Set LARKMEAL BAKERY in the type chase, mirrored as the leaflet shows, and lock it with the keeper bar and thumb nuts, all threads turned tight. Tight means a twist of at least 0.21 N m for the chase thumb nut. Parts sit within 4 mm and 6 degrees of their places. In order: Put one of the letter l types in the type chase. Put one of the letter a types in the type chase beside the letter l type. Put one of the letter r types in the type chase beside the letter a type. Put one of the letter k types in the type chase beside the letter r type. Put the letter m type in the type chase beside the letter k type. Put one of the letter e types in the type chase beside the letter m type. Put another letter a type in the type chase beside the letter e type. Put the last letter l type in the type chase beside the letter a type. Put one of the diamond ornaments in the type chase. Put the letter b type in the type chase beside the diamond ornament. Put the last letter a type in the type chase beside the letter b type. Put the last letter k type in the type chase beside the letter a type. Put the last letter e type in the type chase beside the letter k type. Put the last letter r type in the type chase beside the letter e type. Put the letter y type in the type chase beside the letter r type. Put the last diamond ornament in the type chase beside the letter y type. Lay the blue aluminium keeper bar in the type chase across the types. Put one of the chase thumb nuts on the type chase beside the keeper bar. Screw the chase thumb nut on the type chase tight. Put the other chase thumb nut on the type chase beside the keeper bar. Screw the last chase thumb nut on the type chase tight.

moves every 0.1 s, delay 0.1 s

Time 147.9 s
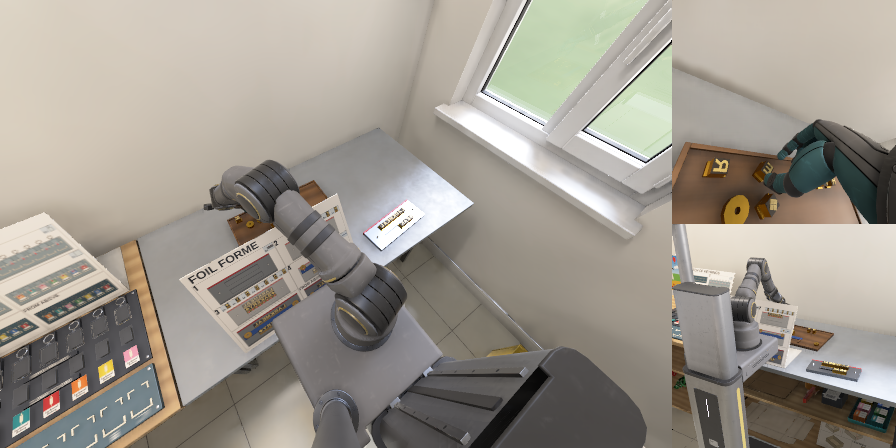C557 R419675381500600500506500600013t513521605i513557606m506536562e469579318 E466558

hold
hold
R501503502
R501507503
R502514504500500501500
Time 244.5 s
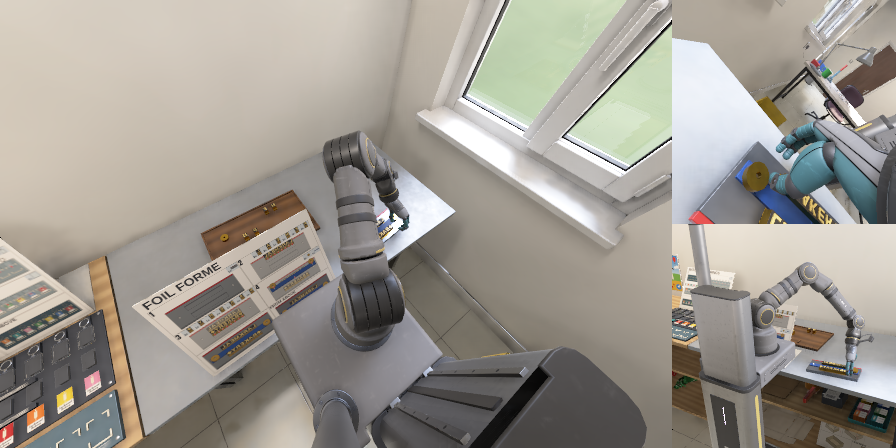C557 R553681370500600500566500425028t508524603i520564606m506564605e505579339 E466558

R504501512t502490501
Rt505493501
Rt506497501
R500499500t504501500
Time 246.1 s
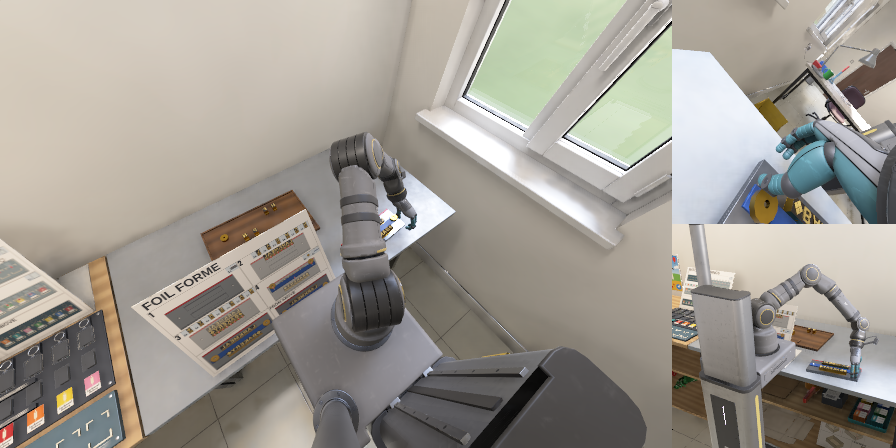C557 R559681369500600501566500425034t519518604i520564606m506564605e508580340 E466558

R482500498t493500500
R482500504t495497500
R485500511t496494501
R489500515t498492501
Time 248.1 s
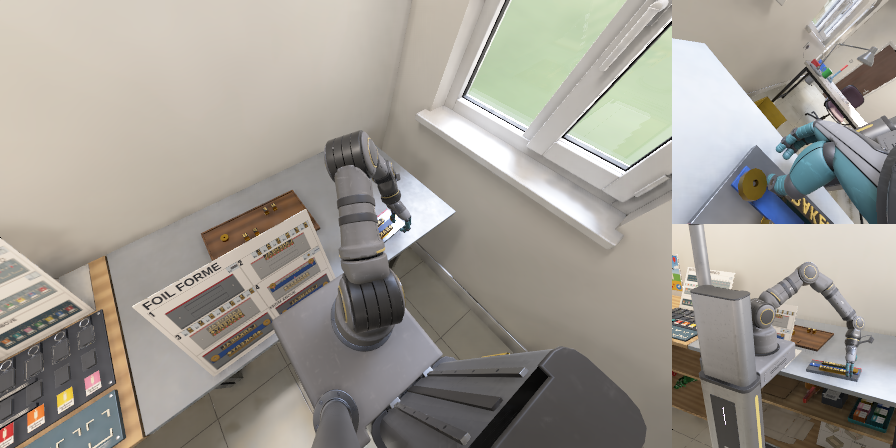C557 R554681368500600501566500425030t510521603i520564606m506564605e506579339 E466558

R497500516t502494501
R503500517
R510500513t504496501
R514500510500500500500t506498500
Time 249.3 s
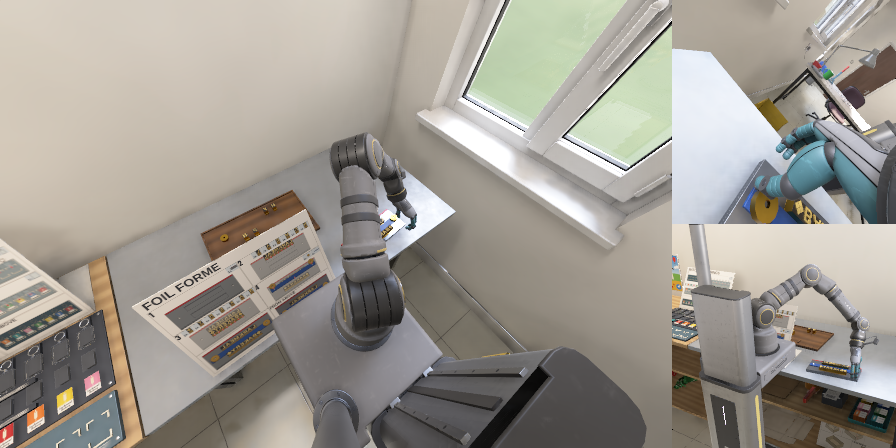C557 R560681369500600501566500425037t521514605i520564606m506564605e508581340 E466558

R481500497t490501500
R481500505t491497500
R484500511t492494501
R488500516t495491501
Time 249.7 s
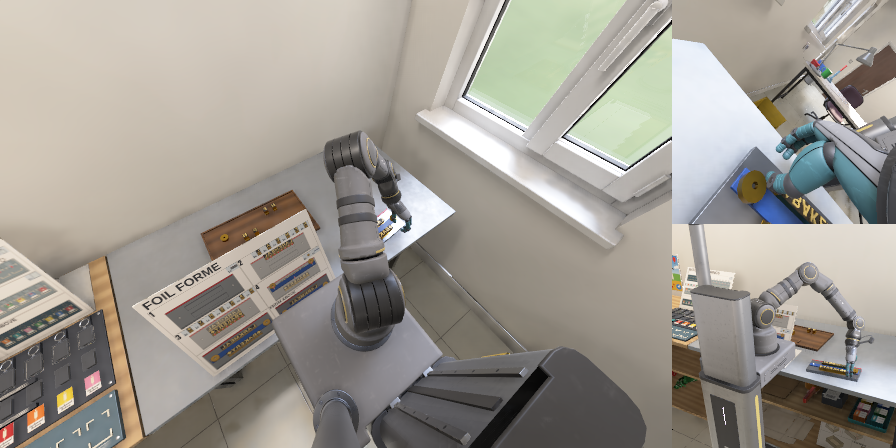C557 R554681368500600500566500425029t511523603i520564606m506564605e505579339 E466558

R495500517t498490501
R501500517t501491501
R504500511t503494501
Rt504497500
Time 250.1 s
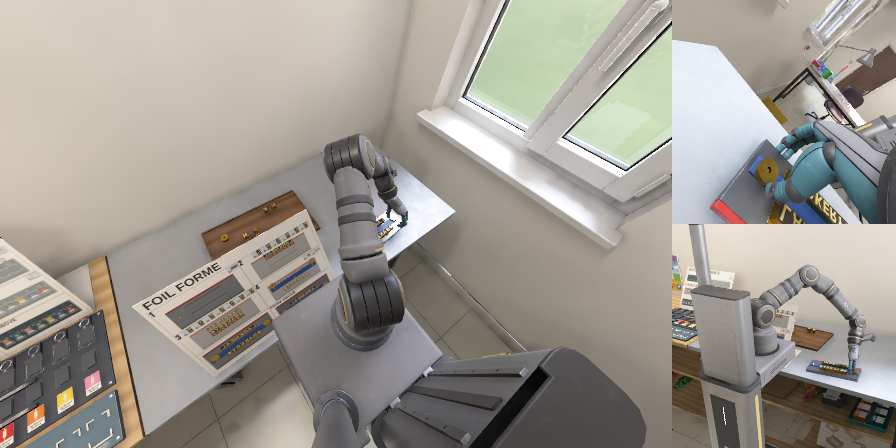C557 R553681373500600500566500425039t508513604i520564606m506564605e505581340 E466558

Rt504501500
Rt503503500
hold
R501500501t502503500
R506500502
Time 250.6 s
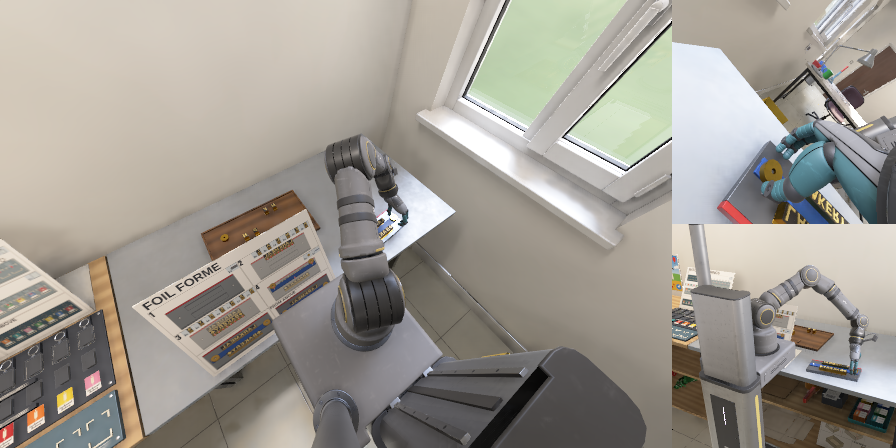C557 R553681374500600500566500425039t512512605i520564606m506564605e506582341 E466558

R511501503t502503500
R515500500t501504500
R516500496
R514499490
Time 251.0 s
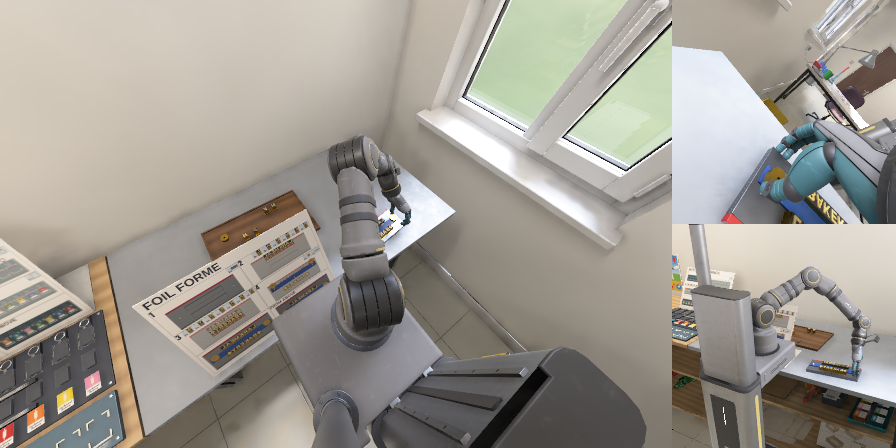C557 R557682375500600500566500425040t513511605i520564606m506564605e507583341 E466558

R510500485t501507499
R503500482t499508499
R496500482t497508499
R489500485t494506499
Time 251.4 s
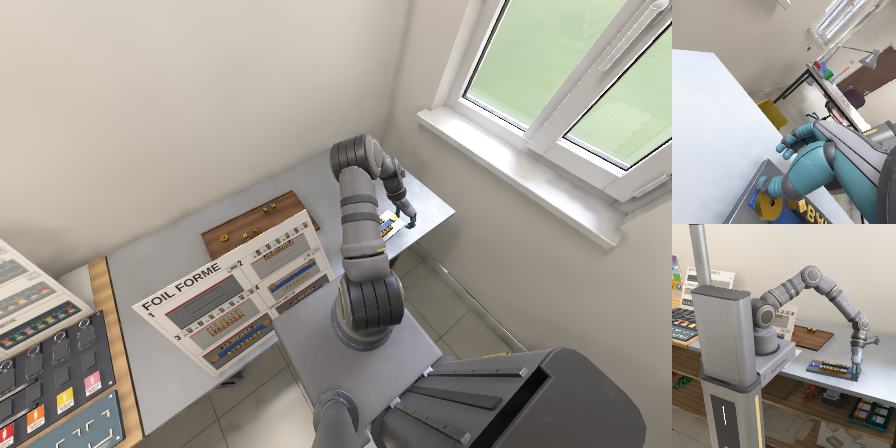C557 R560682370500600500566500425036t519515604i520564606m506564605e508582341 E466558

R484499490t492502499e494492495
R482500498t494499500
R483500504t496496500
R486500511t499495501
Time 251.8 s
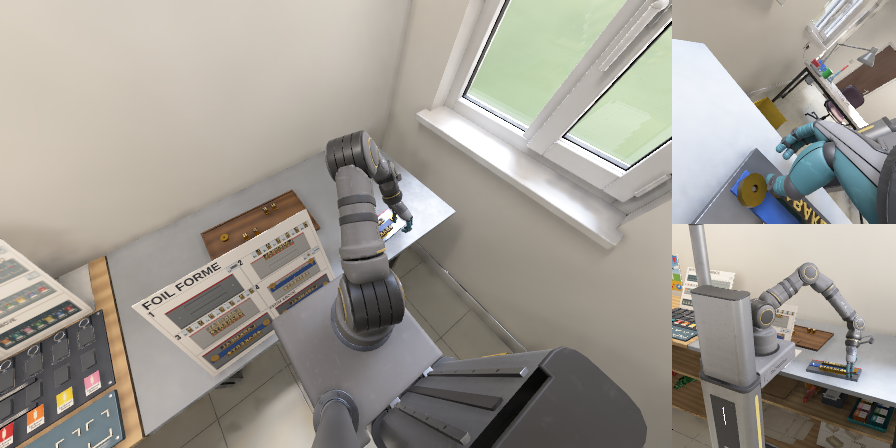C557 R555681367500600500566500425031t511521603i520564606m506564605e506579339 E466558

R490500515t501494501
R497500517t502493501
R504500516t503494501
R511499513t504495501
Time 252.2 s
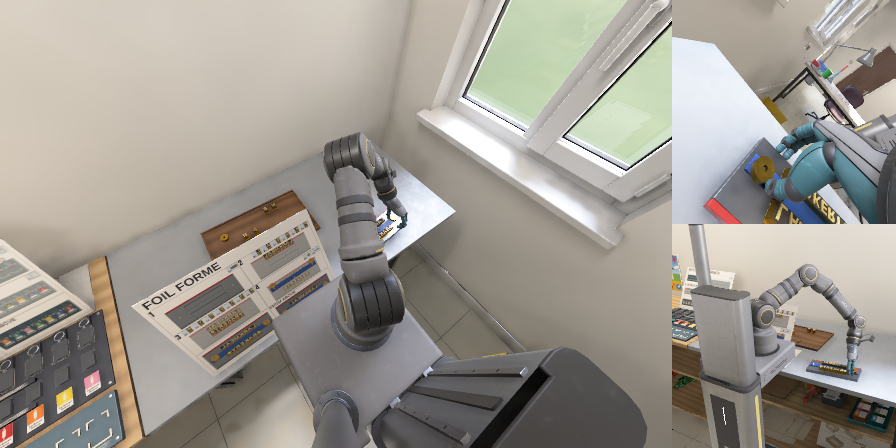C557 R552681372500600500567500425036t509515604i520564606m506564605e505580340 E466558

R515500509t504498501
R516499502t503500500
R516500496t503502500
R513499491t502503500
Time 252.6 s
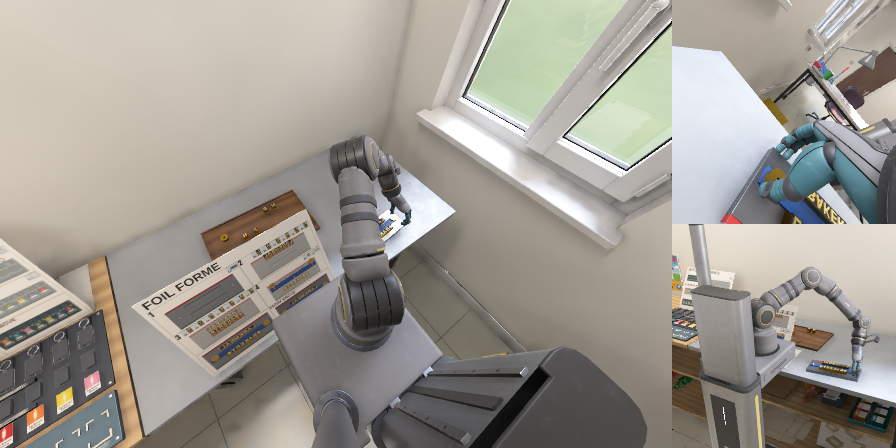C557 R557681375500600500566500425042t513510605i520564606m506564605e508583341 E466558

R510499486t501505500
R503500483t499505499
R497500482t497506499
R489500485t495507499
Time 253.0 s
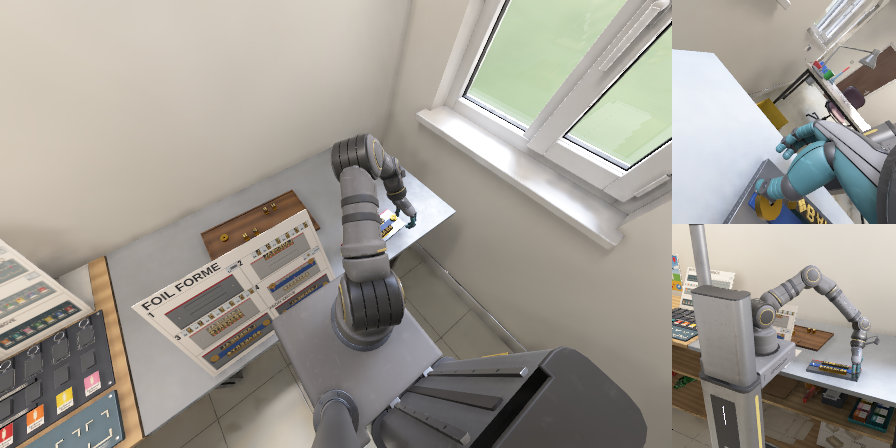C557 R560681370500600500566500425041t520511605i520564606m506564605e509581340 E466558

R484500489t492505500
R481500497t490501500
R481500504t491497500
R484500511t492494500
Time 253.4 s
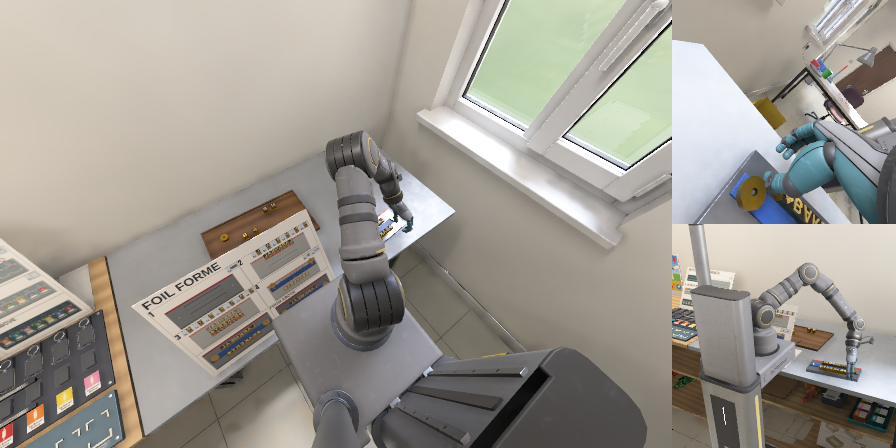C557 R556681367500600500566500425029t514522603i520564606m506564605e506579339 E466558

R488500516t495492501
R495500518t498491501
R502500517t501493501
R504500511
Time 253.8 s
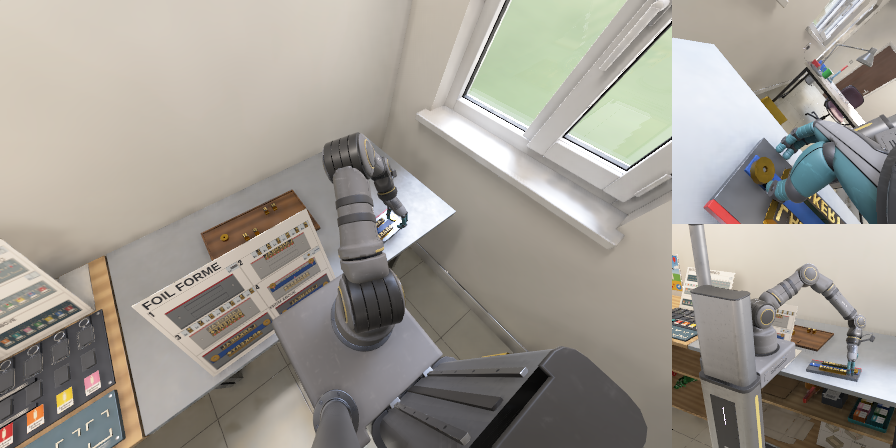C557 R553681372500600500566500425037t507515604i520564606m506564605e505580340 E466558

Rt504499500
Rt504502500
hold
Rt502502500
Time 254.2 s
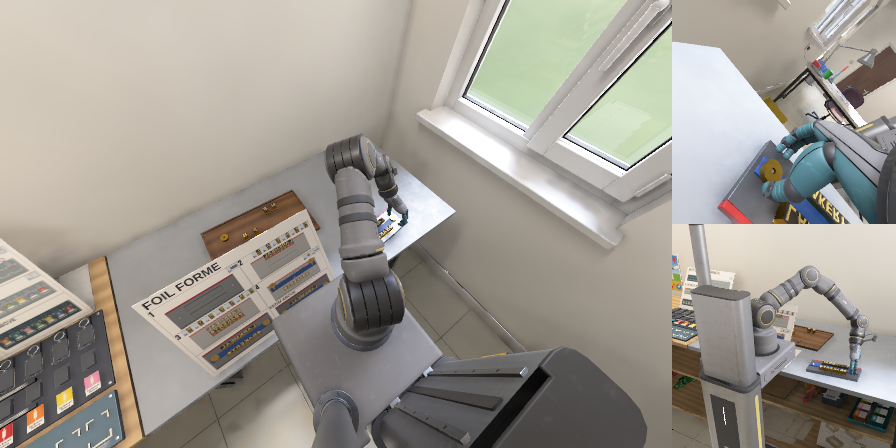C557 R553681374500600500566500425039t512513604i520564606m506564605e506582341 E466558

R500500500500498500500
R500500501500488500500
R500499501500475500500t501502500
R499499501500458500500e485480488
R499499501500446500500t501503500
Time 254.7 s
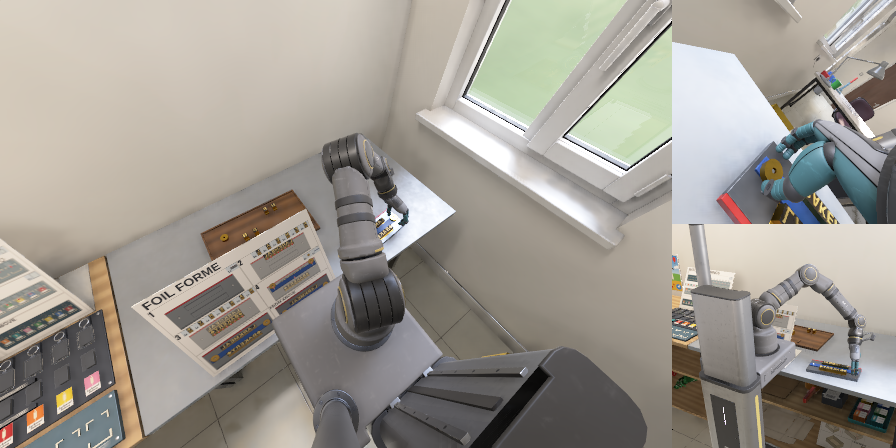C557 R553681374500600500578500437038t513513604i520564606m506564605e504581340 E466558

R498500501500438500500
R497500502500436500500
R497500502500435500500
R497500502500435500500t499500500
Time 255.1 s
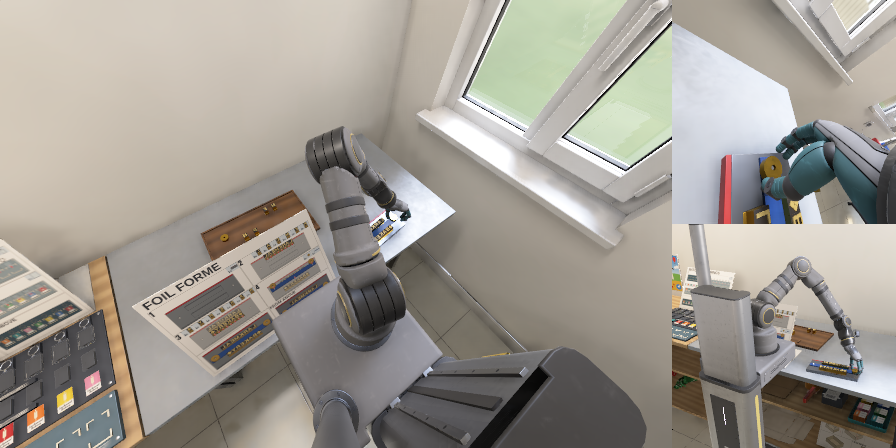C557 R553682375500600500600500503036t513516605i520564606m506564605e498574334 E466558

R497501501500435500500t499499500
R497500500500437500500
R497498501500444500500e471542506
R499498501501455500500
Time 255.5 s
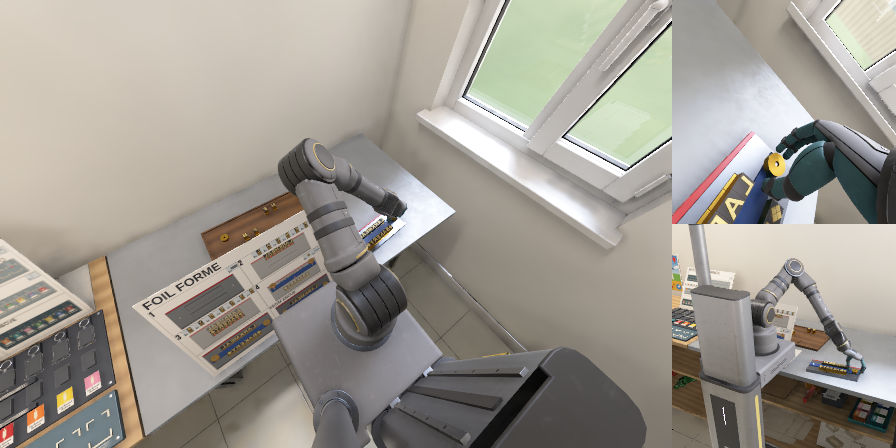C557 R552682375500600499572501570036t513515604i520564606m506564605e486579332 E466558

R500498502501472500500
R500500501501486500500
hold
hold
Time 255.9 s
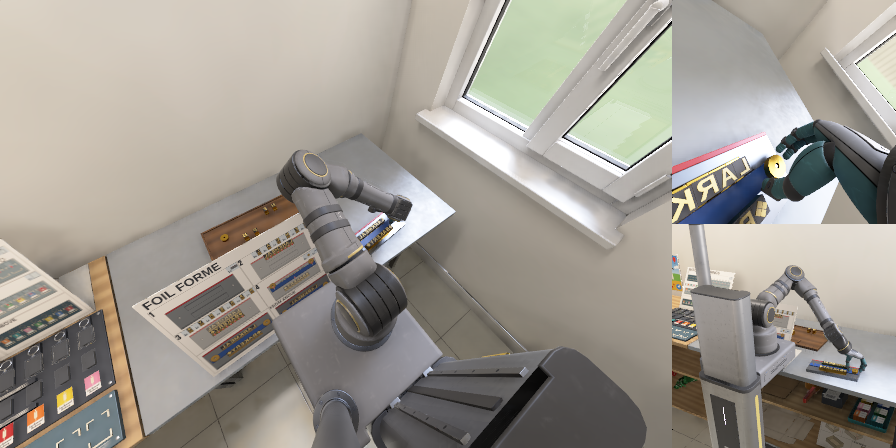C557 R552682375500600500545500589037t513515604i520564606m506564605e483587334 E466558

hold
R501499500500499500500t500503500i500496500m500497500
R501499500500498500500t500505500i500494500m500495500
Ri500494500
R500500501500500500500t500505500i500493500m500495500
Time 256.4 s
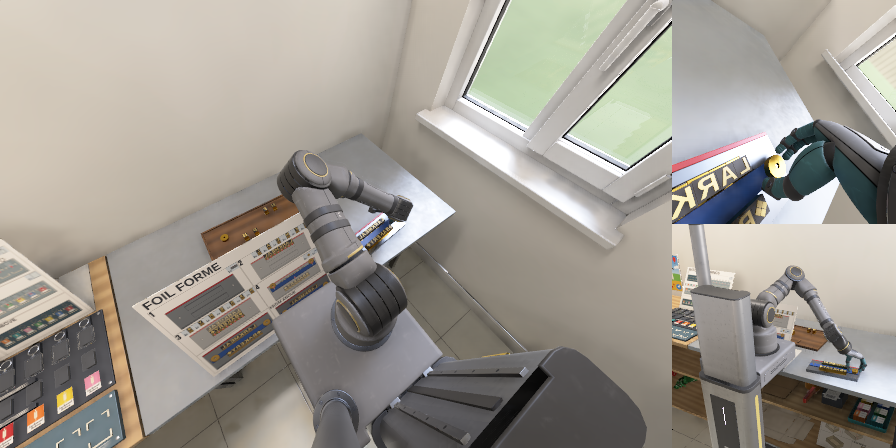C557 R552682375500600500544500590032t513517605i520561606m506562605e483588335 E466558

R500501501500502500500t500504500i500493500m500495500
Rt500504500i500495500m500495500
R499501500500502500500t500499500i500499499m500495500
R499500500500504500500t500504499i499495498m500499499
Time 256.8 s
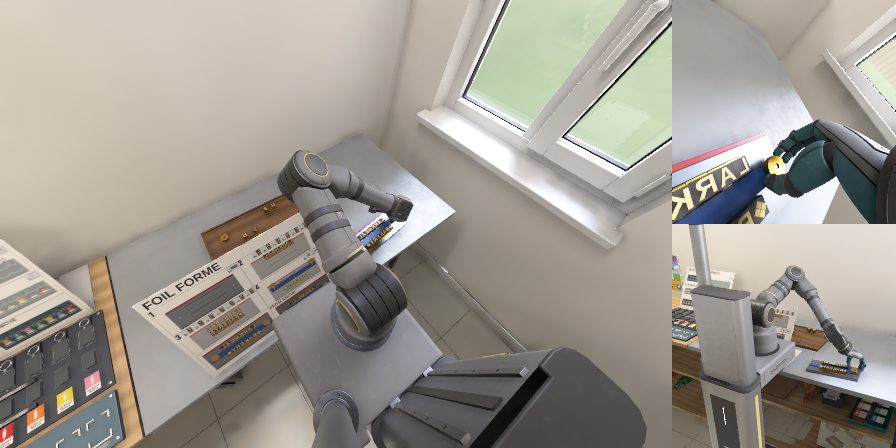C557 R552682376500600500545500590023t513521605i521555606m506557605e483588335 E466558

R499500500500514500500t501512497i498491498m499496498
R499500500500526501500t502520494i498488497m499492497e497486492
R499500500500535500500t503521493i498488496m499491496
R500501499500539500500t503517495i498489497m500492497
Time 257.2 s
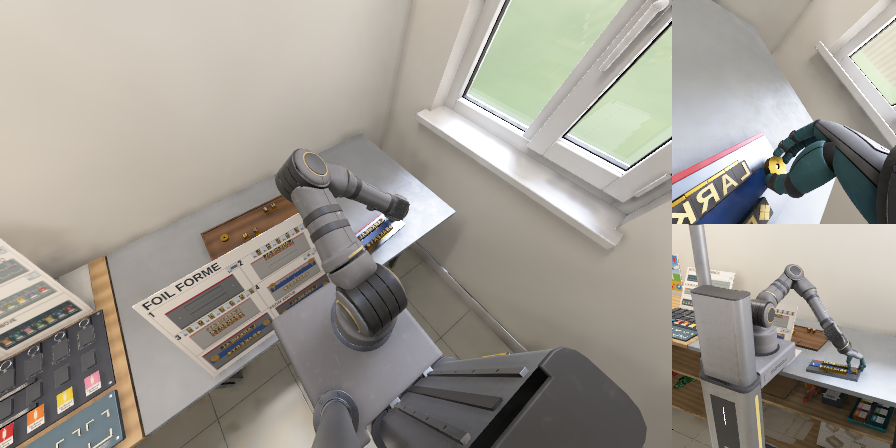C557 R552682376500600500556500583021t512522604i520554606m505556605e482585333 E466558

R500500499499540500500t503514496i498490497
R500500499499541500500t503516495i498489497
R500499500499541500500t502518495i498488496m500491497
R500500500500541500500t502519494i498487496m499490497
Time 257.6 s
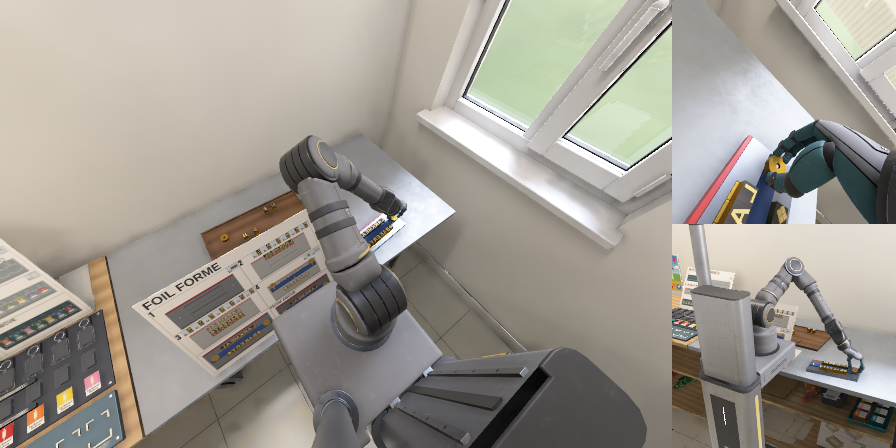C557 R552682376500600500587500549020t513523604i520554606m506556605e488575332 E466558

R500500500500541500500
R500500499500541500500
R499500499499540500500
R499500499499540501500t502513496i498491497m500494497
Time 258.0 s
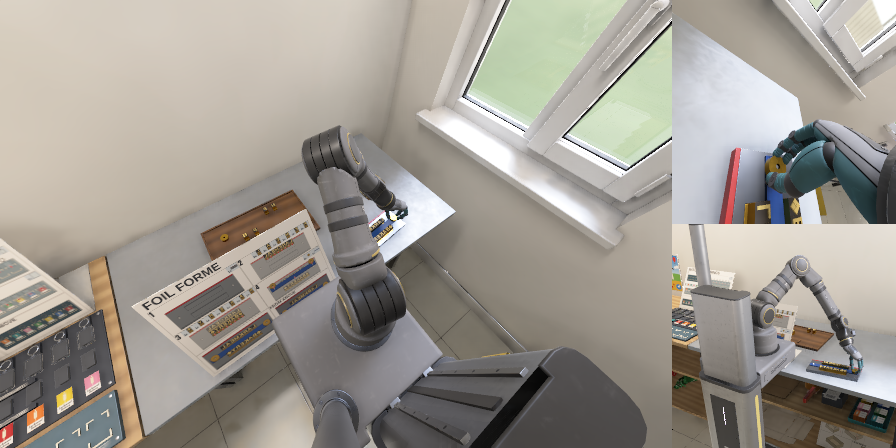C557 R552682376500600501600500503019t512523604i520554606m505555605e497573333 E466558

R499500500499540501500t502515496i498490497m500493497e517513512
R499500500500541501500t502517495i498489497m500492497
R499500500500541500500t502519494i498487496m500491497
R499500500500541500500
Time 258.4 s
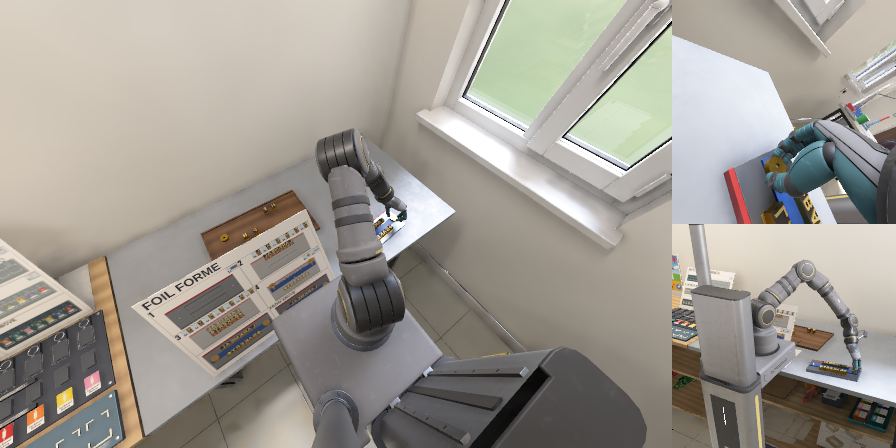C557 R552682376500600500590500457020t512523604i521554606m505556605e502577337 E466558

R499500500500540500500m500490496
R499500500500540500500
R499500500500540500500
R499500500500541500500
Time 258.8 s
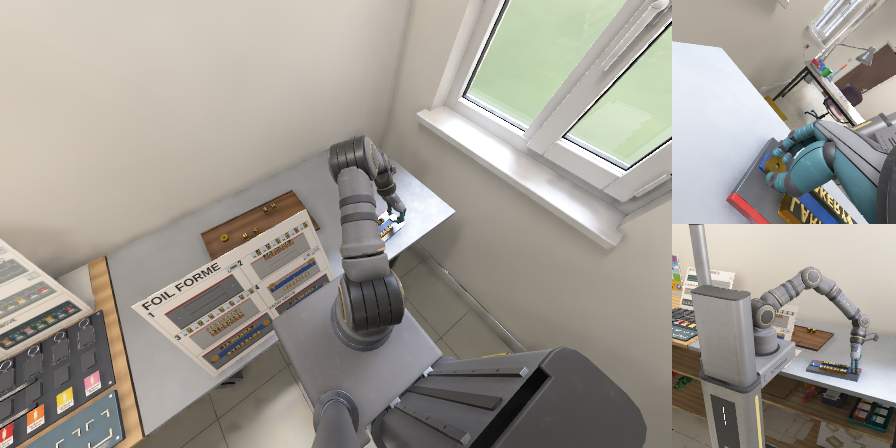C557 R552682376500600500561500420019t512523604i521554606m506556605e508584341 E466558

R499500500500541500500
R499500500500538500500
R499500500500527501500
Rt504519494
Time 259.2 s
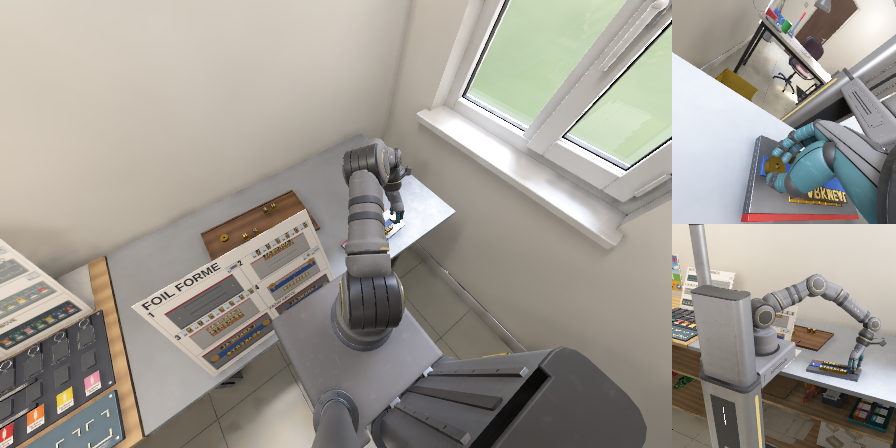C557 R552682376500600500518500402019t512523604i521553606m506556605e515590344 E466558

hold
hold
R498499501t504515496i498491497m499492497
Rt501505499i499497499m500497499
